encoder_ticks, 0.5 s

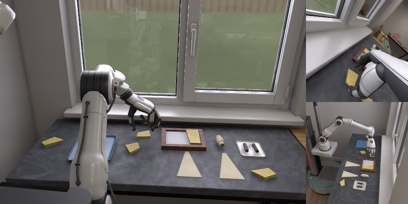R joints -8 37 74 -63 82 74, 749 -38 55, 0 0 -100, 25 -97 0, 73, tips 22 19 177, 34 113 178, 9 113 178, -14 57 94, -30 55 84. Torso joints 394. Base. Camera -429 -220 696, 91 10 -39, 12 -99 1
1960,2464,2892,1327,2986,2892,73,22,19,177,34,113,178,9,113,178,-14,57,94,-30,55,84,394,0,0,2048

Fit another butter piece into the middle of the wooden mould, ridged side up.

1962,2478,2913,1332,2947,2925,73,22,19,177,34,113,178,9,113,178,-14,58,93,-30,56,84,394,0,0,2048
